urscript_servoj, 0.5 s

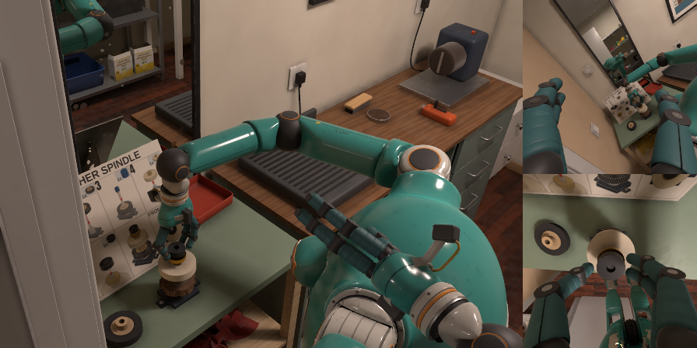R joints 92 27 -70 76 87 -91 167, 490 9 159, 0 1 -100, -17 -99 -1, 46, tips 0 -32 145, 12 31 147, -12 31 147. L joints 5 97 128 131 -48 92 -69, 51 248 616, 86 -51 -1, -41 -68 -61, 126, tips 0 75 145, 12 -74 147, -12 -74 147. Torso joints 486. Base. Camera -81 789 1085, 34 -73 -59, -88 -46 6
servoj([1.6085, 0.4715, -1.2242, 1.3335, 1.5259, -1.5912, 2.9180]) # right
rq_move(163) # right
set_thumb([0.000, -0.032, 0.145]) # right
set_index([0.012, 0.031, 0.147]) # right
set_middle([-0.012, 0.031, 0.147]) # right
servoj([0.0927, 1.6979, 2.2319, 2.2945, -0.8367, 1.6091, -1.2029]) # left
rq_move(0) # left
set_thumb([0.000, 0.075, 0.145]) # left
set_index([0.012, -0.074, 0.147]) # left
set_middle([-0.012, -0.074, 0.147]) # left
set_torso([0.486])
set_base([0.000, 0.000, 0.0000])

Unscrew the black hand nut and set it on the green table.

servoj([1.6078, 0.4708, -1.2230, 1.3330, 1.5253, -1.5923, 2.8801]) # right
rq_move(205) # right
set_thumb([0.000, -0.020, 0.145]) # right
set_index([0.012, 0.018, 0.147]) # right
set_middle([-0.012, 0.019, 0.147]) # right
set_base([0.000, 0.000, -0.0002])
